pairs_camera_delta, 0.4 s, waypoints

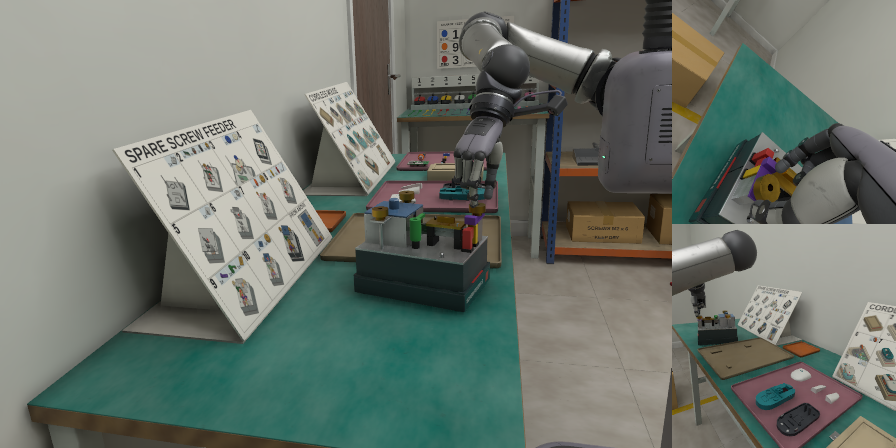R 216 -42 822, 7 95 32, -66 28 -70, 20, tips 12 17 105, 13 61 105, 5 36 62, -8 34 55. Base. Camera 369, -6 -95 -30

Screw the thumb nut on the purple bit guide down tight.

position x=-2 y=-1 z=+0 rotation rx=-3.9 ry=-46.5 rz=-14.8 grip=-1 thumb thumb_x=+0 thumb_y=+1 thumb_z=+0 index index_x=+0 index_y=+0 index_z=+0 middle middle_x=+0 middle_y=+0 middle_z=+0 ring ring_x=+0 ring_y=+0 ring_z=+0 | base forward=+1 left=+0 turn_left=+0.0
